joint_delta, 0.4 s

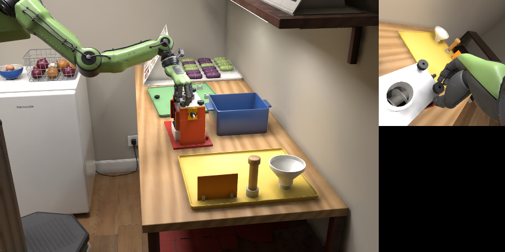R joints 30 42 68 -93 69, 495 -591 195, -5 0 -100, 0 -100 0, 33, tips 15 22 124, 23 70 125, 6 71 126, -10 40 66. Torso joints 873. Base. Camera -390 -1823 763, 55 73 -40, 80 -60 -1

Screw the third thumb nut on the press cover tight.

R498499502536398501t501500500i501502500m500500500r500500500
